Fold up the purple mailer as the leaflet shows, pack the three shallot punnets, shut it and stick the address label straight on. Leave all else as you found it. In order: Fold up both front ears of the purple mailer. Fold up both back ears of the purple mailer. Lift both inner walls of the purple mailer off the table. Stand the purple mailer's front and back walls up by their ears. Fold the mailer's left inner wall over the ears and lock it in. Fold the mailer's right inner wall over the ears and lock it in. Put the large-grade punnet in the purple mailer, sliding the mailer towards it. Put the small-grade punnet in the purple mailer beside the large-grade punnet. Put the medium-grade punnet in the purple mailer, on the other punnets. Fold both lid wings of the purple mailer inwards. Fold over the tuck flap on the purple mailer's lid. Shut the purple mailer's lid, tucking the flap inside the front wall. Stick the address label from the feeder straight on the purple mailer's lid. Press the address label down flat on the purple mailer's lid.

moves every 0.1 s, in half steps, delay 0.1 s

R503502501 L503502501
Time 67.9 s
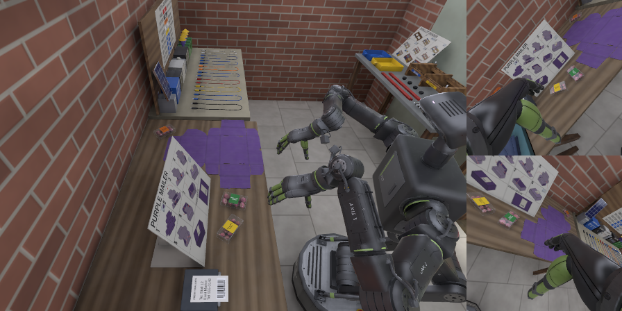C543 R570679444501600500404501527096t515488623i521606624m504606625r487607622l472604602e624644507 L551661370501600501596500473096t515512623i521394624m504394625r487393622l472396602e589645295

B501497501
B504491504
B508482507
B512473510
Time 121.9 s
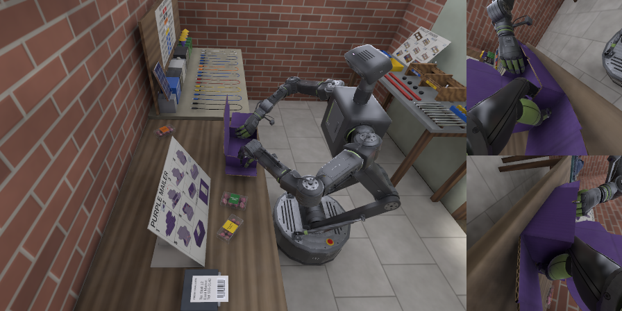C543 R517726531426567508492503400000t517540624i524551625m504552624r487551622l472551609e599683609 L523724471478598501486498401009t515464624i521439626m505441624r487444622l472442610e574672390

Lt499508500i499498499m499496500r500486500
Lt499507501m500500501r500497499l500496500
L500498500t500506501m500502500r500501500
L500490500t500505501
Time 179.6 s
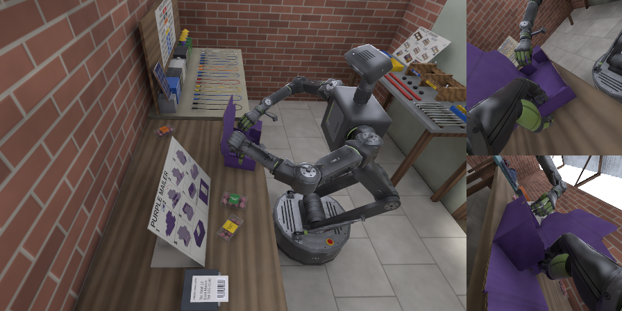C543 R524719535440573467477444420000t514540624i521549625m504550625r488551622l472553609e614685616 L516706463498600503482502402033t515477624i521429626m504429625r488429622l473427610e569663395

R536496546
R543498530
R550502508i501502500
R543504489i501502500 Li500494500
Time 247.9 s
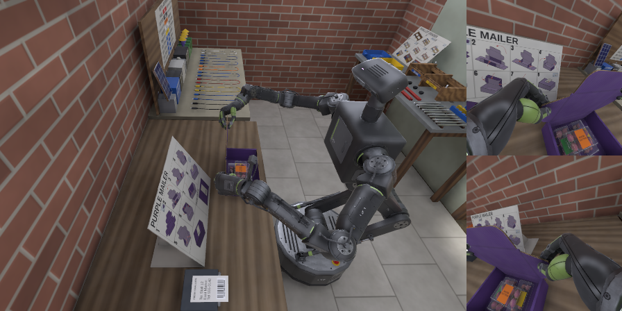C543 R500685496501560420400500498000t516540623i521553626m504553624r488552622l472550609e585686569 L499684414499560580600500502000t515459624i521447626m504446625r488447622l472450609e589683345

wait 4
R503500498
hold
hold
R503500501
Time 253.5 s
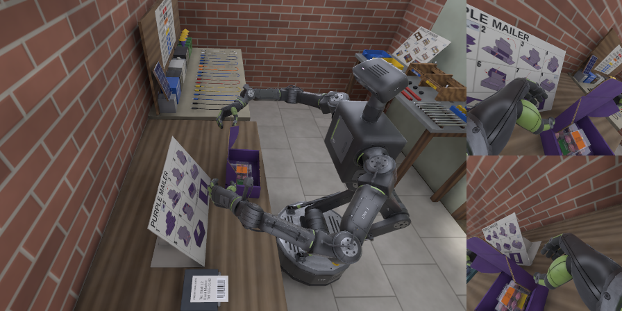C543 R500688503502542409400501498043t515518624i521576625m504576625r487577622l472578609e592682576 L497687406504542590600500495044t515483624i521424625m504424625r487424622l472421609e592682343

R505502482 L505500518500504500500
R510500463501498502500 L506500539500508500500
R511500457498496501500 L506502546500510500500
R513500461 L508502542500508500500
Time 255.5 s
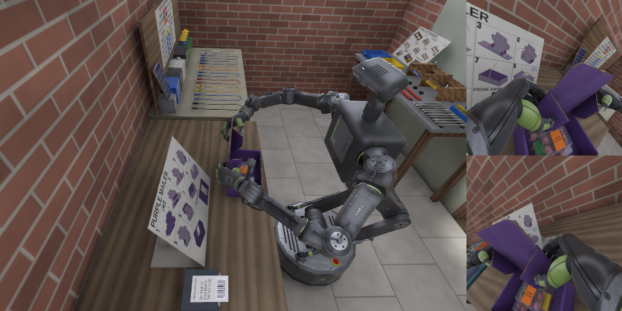C543 R506688479504542409400500495038t514517624i521571625m504570625r487570622l472570609e586682571 L503687431512542590599500487036t514482625i521431626m504431625r487432622l472428609e586683347

R496500491i500496500m500495500r500495500l500495500 L497500509i500505500m500505500r500506500l500505500
R496502493i500496500m500495500r500495500l500495500 L495500508i500506500m500505500r500506500l500505500
R496502493i500496500m500495500r500495500l500495500 L497502507i500506500m500505500r500506500l500505500
R497502495i500496500m500495500r500495500l500495500 L496502505i500506500m500505500r500503500l500505500
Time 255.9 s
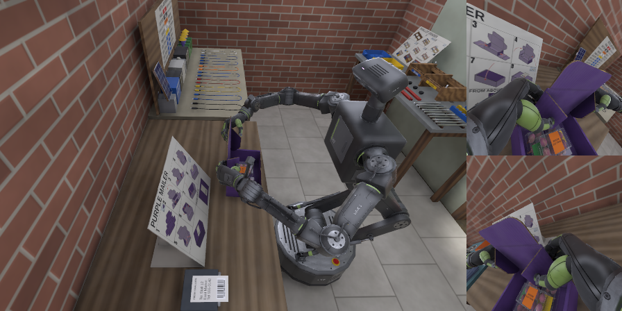C543 R505688477504542409400500495033t514516624i521566625m504563625r487564622l472564609e585682570 L502687432511542590599500487030t514482625i521437626m504437626r487439622l472435609e585683349

R495502496i500496500m500495500r500495500l500495500 L495502503i500500499m500505500r500500499l500505500
R494502499i500496500m500495500r500495500l500495500 L495502503m500506500l500505500
R496502498i500496500m500495500r500495500l500495500 L497502502t501495500i499500500m500501500r500501500l500506500
R498500497i500496500m501500500r500495500l500495500 L498502504t501480496i499509498m500503498r500501500
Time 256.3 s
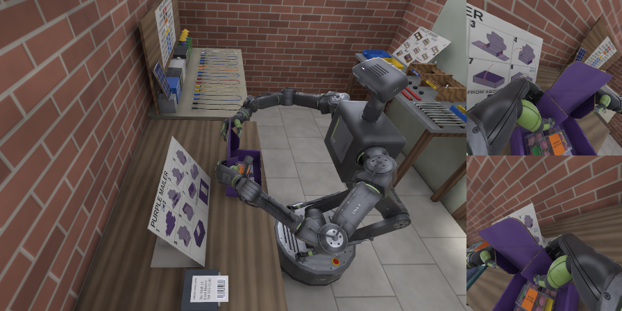C543 R504688477504542409400500495028t515515624i521560625m504558626r487557622l472557609e584682569 L500687433512542590599500487027t515482625i521438625m504442626r487440622l472442609e584683350

R498500497i500496500r500494500l500496500 L498500504t503467491i499516495m500505496r500503499
R498502497i500496500r501499500 L499500503t503463487i499519493m500509495r501504498
Ri500496500m500501500 Lt502476491i500516493m500509496
Ri500495500 Lt501484494i500517493m500507498r500501500l500503500
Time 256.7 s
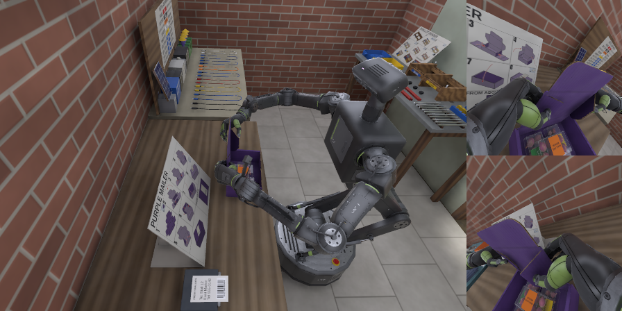C543 R503688476504542409400500495029t515514624i521556626m504559626r488555622l472553609e583682569 L500687433511542590599500488002t516463622i521446624m504446623r488444620l472444609e583683350

Rt501515499i499497499m500497499r500498499l500501500 Lt501490497i500515495m501506499
Rt502528495i499491496m500494498r500497499 Lt500486495l501503500
Rt504539489i499486493m500491496r500496498 Lt500479492i495514494m501505498r500501500
Rt503531489i499483491m500493496r501494497 Li496514493
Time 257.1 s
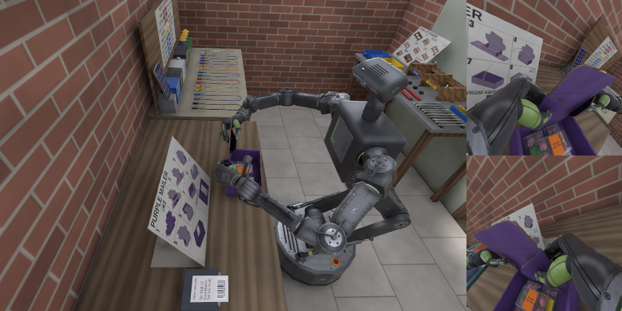C543 R503688476504542409400500495003t516535622i521552624m504553623r488552621l472554609e583682569 L500687434511542590599500488002t516465623i521448624m505447624r488444620l473447609e583683350

R503500501t502521492i498480491m500491497r500497499l500497500 Lt500484494i498512494m500504498
Rt500513496i498483493m500494499r500499500l500495500
Rr500499500
Rr500498499 Lm500505497
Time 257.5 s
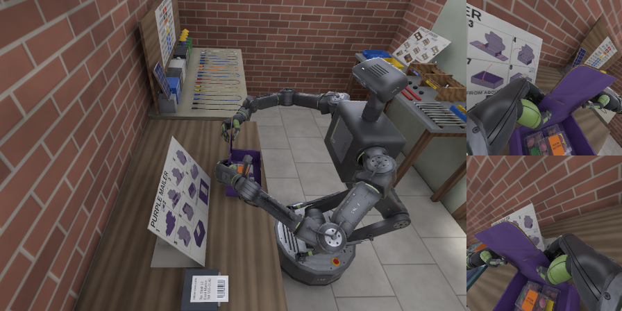C543 R503688476504542409400500496002t515533623i520550624m504551624r488551620l472550609e583682569 L500687434511542590599500488003t516466623i523448624m505448624r488445620l473447609e583683350

Rt501518494i499482493m501493498r500499500 Lt501481493i497513494r500501500
Lt502477491i497514493m500506497
hold
Lt500486495i497511495m500504498
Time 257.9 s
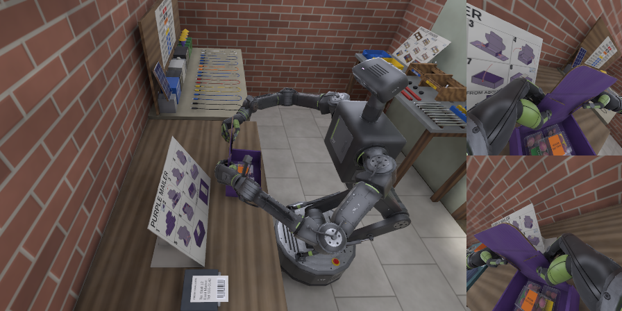C543 R503688476504542409400500496002t515531623i520548625m505549624r488550620l472549609e583682569 L500687433511543590599500488002t516466623i526449624m504448623r488445620l473447609e583683350

Rt501521493r500499500 L502498499t500482493i495512494m500505497r500501500
Lt501479491i495513493m500506496
Lt501485494i498511494m500505497
Lt501486495i498511495
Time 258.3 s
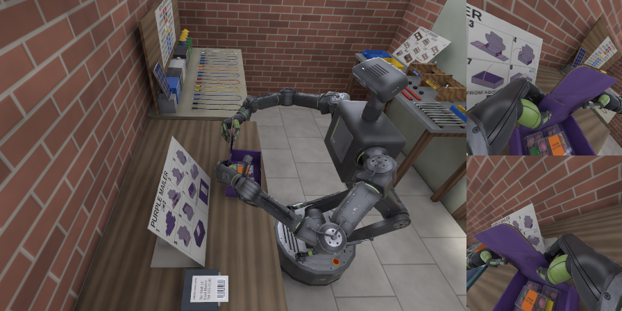C543 R503688476504542409400500496002t515532624i520548625m505549624r488549621l472549609e583682569 L500687433511542590599500488003t514466623i520449624m504448623r488446620l473447609e583683350

Rt500517495i499486494r500499500 Lt502487496i500510496
Rt500507498i500494498m500498499 Lt501494498i499504498m500502499
R504502502t500499500i500501500m500501500r500501500l500501500 L502502496t500501500i500499500m500499500r500499500l500499500
R505500504t500498499i497504500m500503500r500504500l500503500 L504502495t500502500i500497500m500497500r500497500l500497500
Rt500496500i499504500m500505500r500506500l500505500 L504502495t500504500i500495500m500495500r500495500l500495500
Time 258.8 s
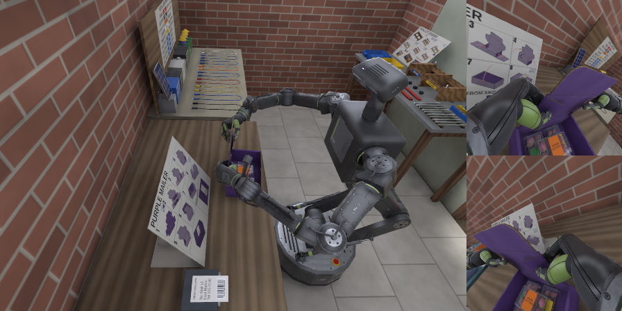C543 R503688476504542409400500496005t516529624i521549625m505550625r488550621l472550609e584682569 L500687433511542590599500488006t515468623i520447624m504447623r488446620l473447609e584683350

R503500505t500488500i500522500m500515501r500515501l498520501 L504500495t500513500i500483500m500482501r500488500l500479500
R505502508t500481500i500533497m500525501r500519501l499523501 L503500493t500517500i500478501m500484501r500483501l499482501
R511496531t500481499i500530495m500520500 L509496470t501516500i501484501m500485501l500487500
R517488560t500486499i500512499m499512500r500513500l501510499 L514488441t501511500i501493501m500493501r500490501l500492499
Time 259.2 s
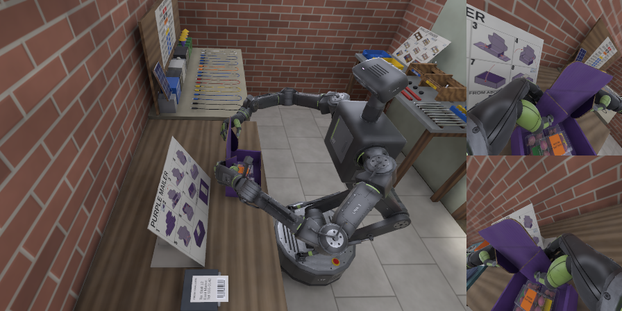C543 R504688480504542409400500496051t515510624i520579623m505573625r488569622l471573610e586682571 L501686429511542590599500488043t514486623i520426625m504429624r488429621l472427610e585683348

R520476575503500501500t499499500i501499502r500508500l501506499 L513474428496500500500t501500501
R516464573508500502500t499509501i501495502 L508460428491500501500t500494501
R514458551519502500500t500511501i500496501 L504444450482498502500t500493501m500499500
R512454526529504501500i500498500 L502432477472496504500t500495500e492436488
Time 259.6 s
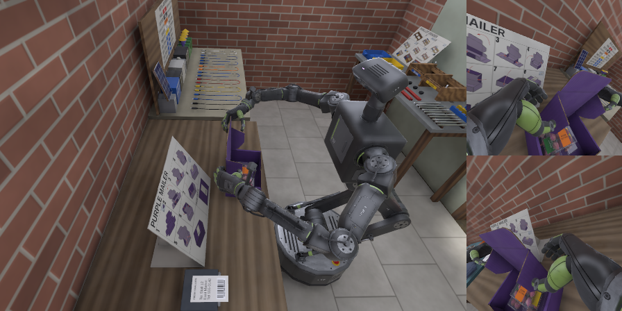C543 R507682494503546411400500496051t514511624i521578625m504577625r488577622l472579609e593677578 L503679416510547588599500488045t515485624i521425625m504425625r488424622l472422609e589677343

R509454513534504502500t501504500 L501430494464494504500e480426499
R509456511536504501500t500502500e482448497 L499434503463494505500
R509460506536504501500 L499442513464498507500
R508464502537504502500 L500450522466498505500
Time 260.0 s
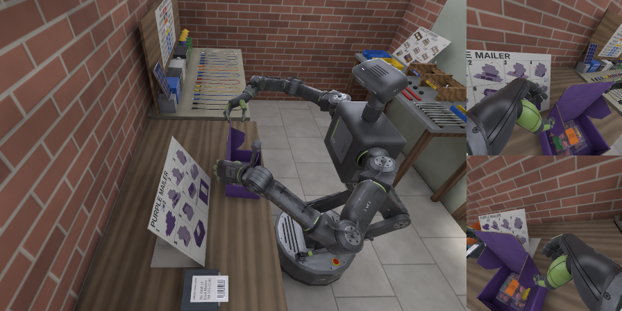C543 R509672498500568426400500500045t515517624i521576625m504577625r488577622l472579609e589666578 L502665415506568573600500492042t515482624i521425625m504425625r488424622l472422609e584662344

R509472499535504503500 L501460531466498505500
R509474496535504503500 L502466539465500508500
R508478495535504503500 L500472545463502509500
R507478493535502503500 L501474547465502508500
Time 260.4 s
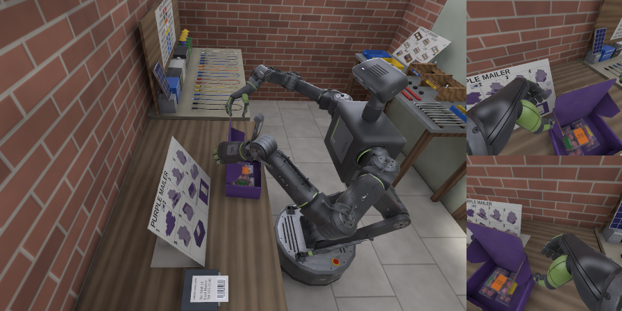C543 R511666498496587450400497503045t515517624i521576625m504577625r488577622l472579609e583658573 L502656422501587549600503491042t515482624i521425625m504425625r488424622l472422609e577651352

R507478493535502503500 L501474547466502510500
R507478493535504503500 L501474547466502510500
R509480492537504502500 L501474547465502508500
R509482492535504503500 L501476547465500508500
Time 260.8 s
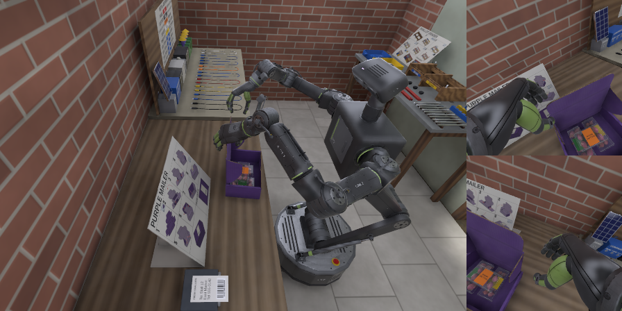C543 R512661498494597476400495504045t515517624i521576625m504577625r488577622l472579609e577650566 L501650432496597525599507488042t515482624i521425625m504425625r488424622l472422609e571641364

R507482493535502503500 L501476547465500508500
R507482493535502503500 L501476547465502508500
R506486494524502504500 L501486531477502505500e495464544
L502496511492500503500
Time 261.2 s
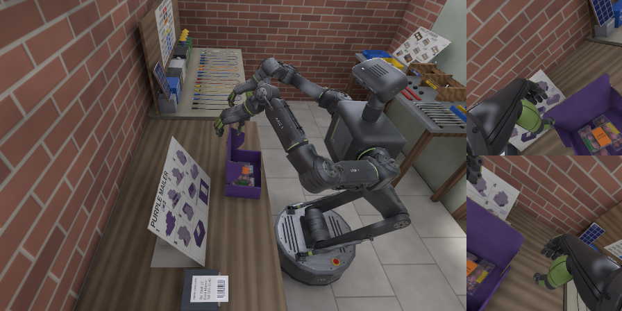C543 R513657498491600499400491504045t515517624i521576625m504577625r488577622l472579609e573643560 L501646440492600501599508486042t515482624i521425625m504425625r488424622l472422609e568631377

R503502498502500499500
hold
L502502499t500497500i500503500m500503500r500503500l500505500
L502522499500502500500t500498500i500502500m500501500r500506500l500506500
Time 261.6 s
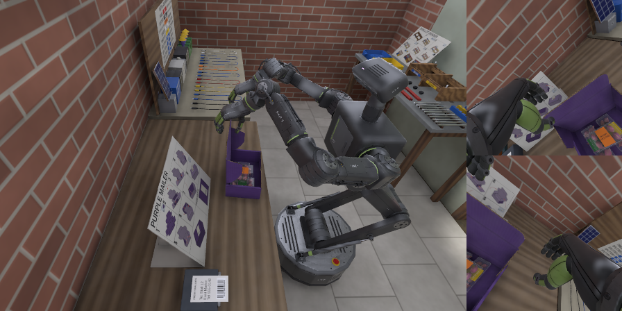C543 R513657497492600500400492504045t515517624i521576625m504577625r488577622l472579609e572642559 L501646440491600501599509486042t515482624i521425625m504425625r488424622l472422609e568631377

L502548499500504500500t500489498i500506499m500503499
L500562500t500496500i500505500m500505500r500505500l500506500
L499562498500502500500m500504500r500505500
L502542499500502500500t500499501i500503501m500504501
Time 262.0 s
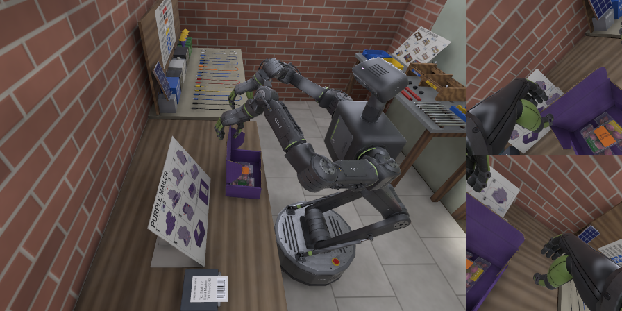C543 R513657497492600500400492504045t515517624i521576625m504577625r488577622l472579609e572642559 L500657440491600501598509484030t515475624i521431625m504430625r488432622l472431609e567637374

L503516501i500504500m500504500
Lt500497500m500504500
Lt500490498i500507498m500503499
Lt500498500i500504500m500503500r500503500l500503500
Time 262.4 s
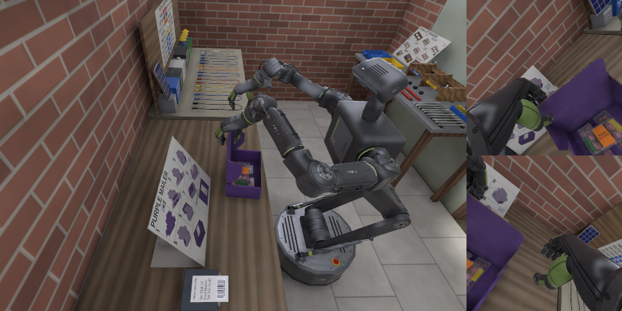C543 R513657497492600500400492504045t515517624i521576625m504577625r488577622l472579609e572642559 L501659440491600501598509483023t515473624i521435625m504434625r488434622l472432609e567638373

Lt500497500i500503500m500504500r500505500l500505500
Li500502501l501505500
Lt500498500i500504500m500504500r500505500l501505500
Lt500497500i500504500m500504500r500505500l500505500
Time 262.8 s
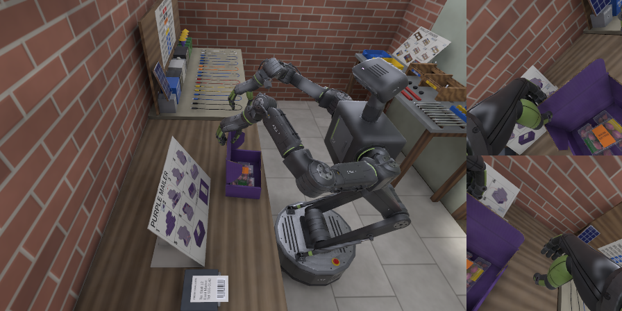C543 R513657497492600500400492504045t515517624i521576625m504577625r488577622l472579609e572642559 L500659440491600501598509483014t515468624i521440625m504439625r488439622l473438609e567638373

Li500505500m500504500r500505500l500504500
Lt500497500i500505500m500504500r500505500l500504500
Lt500497500i500505500m500504500r500505500l500505500
Lt499497501i500505500m500504501r500505500
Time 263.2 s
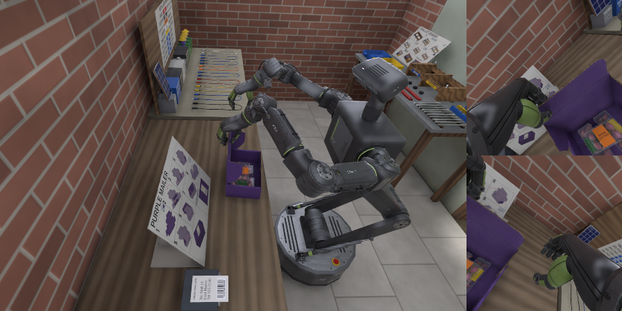C543 R513657497492600500400492504045t515517624i521576625m504577625r488577622l472579609e572642559 L500659440491600501598509483006t516465624i521445626m504443625r488445622l472442609e567638373

Lt499497501m500505501l500504500
Lt500496500i500501500m500505500
L502502499t501489496i500507497m500502498r500504500l500505500
Lt503477490i499514494m501504496
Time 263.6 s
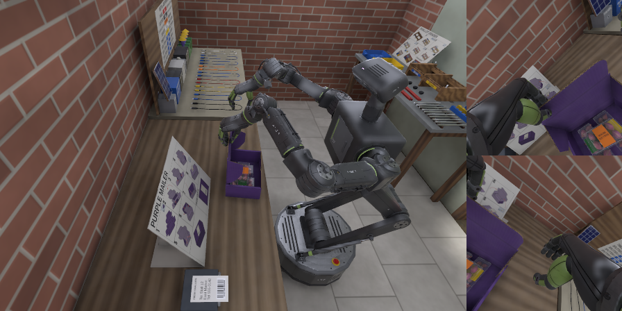C543 R513657497492600500400492504045t515517624i521576625m504577625r488577622l472579609e572642559 L501659440491600501598509483000t515463625i521448626m504448626r488450622l472448609e567638373

Lt504467483i498520490m501507495
Lr501506497
Li498521490m500508496r501507496
hold
Lm501507497l501501500
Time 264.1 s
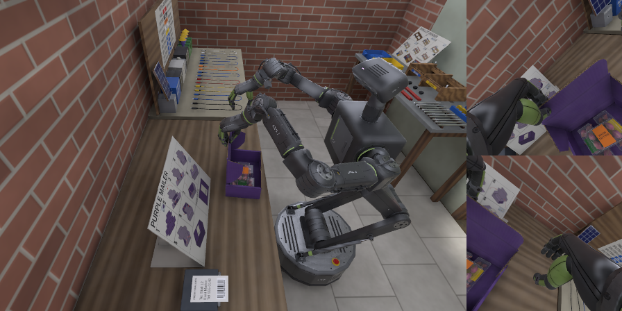C543 R513657497492600500400492504045t515517624i521576625m504577625r488577622l472579609e572642559 L500659440491600501598509483000t516461624i521448626m503449624r487451622l472451609e567638373

hold
L502500499501500502500
L509502499501500513500
L516504499504500528500
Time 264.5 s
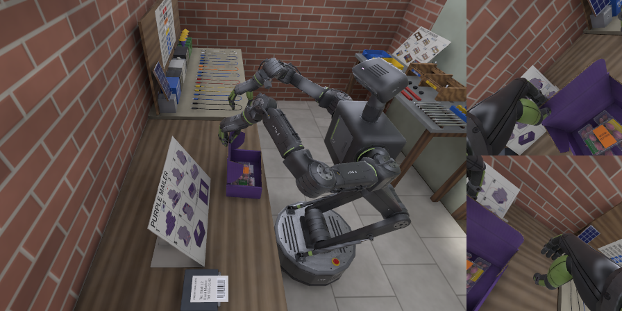C543 R513657497492600500400492504045t515517624i521576625m504577625r488577622l472579609e572642559 L500659440489599502598511483000t516461624i521448626m505449624r487451622l473451609e567639371

L519508497507500536500
L519510497508500535500e520518457
L518512498508500535500m500506497l501502499
L516516499507500536500
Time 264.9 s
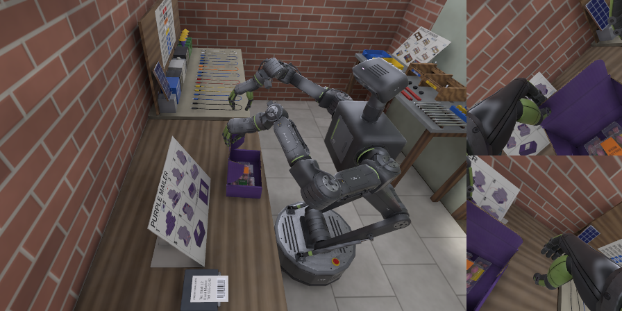C543 R513657497492600500400492504045t515517624i521576625m504577625r488577622l472579609e572643559 L503659440464593506592537484000t516460624i521448626m505449624r487451622l473450610e571643362

L512520500508500538500
L510522501509500537500
R497502492 L510526501508500535500
R494504483501500497500 L507530500508500535500
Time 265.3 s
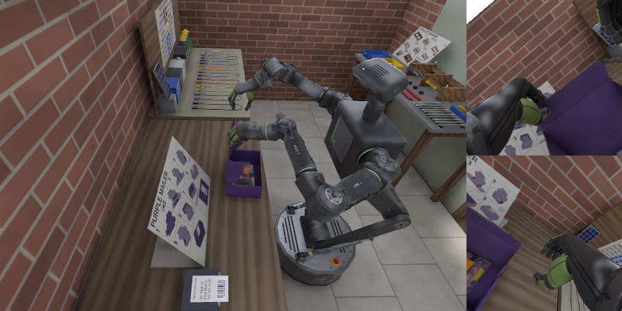C543 R513657497492600500400492504045t515517624i521576625m504577625r488577622l472579609e572643559 L505661440436576510575565486000t515460624i521448626m504449624r487451622l472450610e573651357

R487508465500500493500e482486469 L506532501509500537500e505550490
R482510450501502490500 L506534501509500537500
R478510440500502488500 L506536501510500534500
R475512435499502487500 L506538501510500534500i498522489m500506497r502507497
